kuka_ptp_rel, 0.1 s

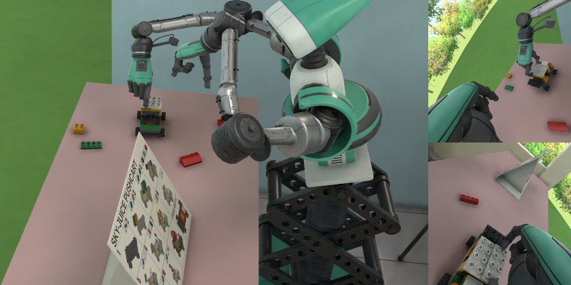R joints 107 45 -93 76 125 -76 -69, 577 -164 102, -4 -3 -100, -10 100 -2, 35, tips 14 12 114, 16 80 114, 7 45 62, -10 43 56, -22 42 51. L joints 121 46 -65 123 89 -93 54, 430 61 327, 1 1 -100, -91 42 0, 61, tips 15 5 124, 15 -98 125, 6 -44 74, -10 -40 66, -22 -39 59. Torso joints 141. Base. Camera 349 1708 1251, 0 -82 -57, -100 -6 8

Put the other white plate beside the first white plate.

R: GRIP(20.1)
R: SET_thumb({thumb_x 0.0, thumb_y -4.0, thumb_z 1.0})
R: SET_index({index_x 0.0, index_y 3.0, index_z 1.0})
L: GRIP(61.0)
